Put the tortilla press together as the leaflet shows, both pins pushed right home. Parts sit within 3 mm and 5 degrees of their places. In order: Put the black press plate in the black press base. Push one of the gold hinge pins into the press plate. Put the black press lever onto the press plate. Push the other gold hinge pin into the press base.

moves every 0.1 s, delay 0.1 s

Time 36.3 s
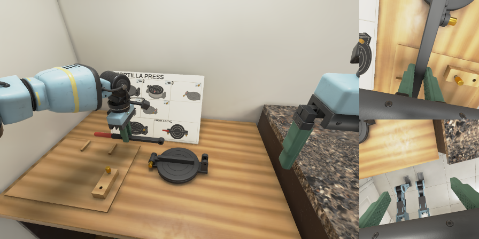C534 R553548290500600502599500483110e619514255 L455604370500600500485500401018e412536305 E508534

L549496486
L549497486
L549497486e529496504
L548497486e532497504
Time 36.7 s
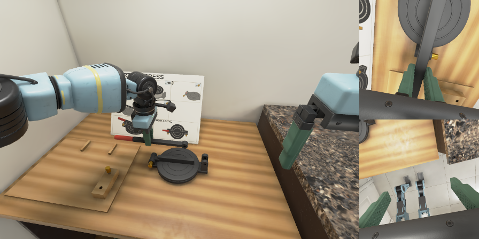C534 R553548290500600502599500483110e619513255 L476603363500600500485500401018e423534307 E508534

L540499489500499500500e528498502
L530504492
L515511495
L506513498
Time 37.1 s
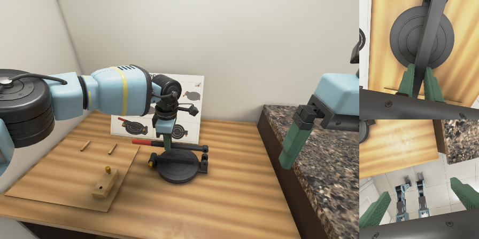C534 R553548290500600502599500483110e619514255 L492604359500600500486500401018e434534308 E508534

L501509500
L500502500
hold
hold
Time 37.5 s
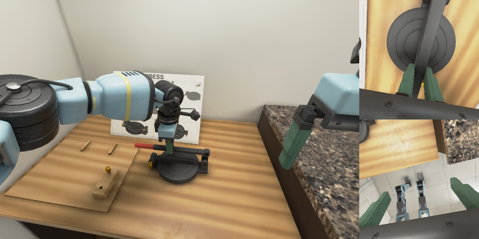C534 R553548290500600502599500483110e619514255 L492607359500600500486500401018e436536308 E508534

hold
hold
L498506498
L497512496
L497510498
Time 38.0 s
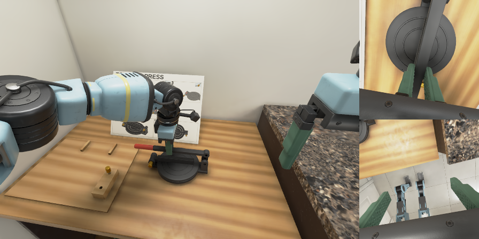C534 R553548290500600502599500483110e619514255 L492609358500600500486500401018e435536308 E508534

L499503501
L500500502
L500500502
L500502501
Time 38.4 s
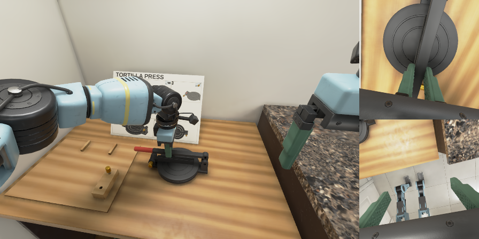C534 R553548290500600502599500483110e619514255 L491611358501600500485500401018e434538308 E508534

L500504500
L500505499
L500507498
L499508499
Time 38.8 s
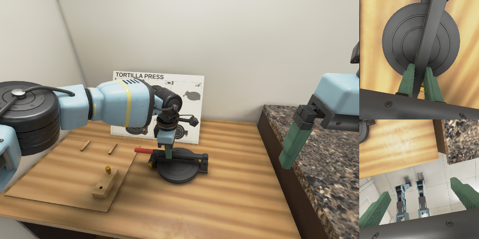C534 R553548290500600502599500483110e619514255 L492614358500600500486500401018e435539308 E508534

L499507500
L500504500
L501502500
hold
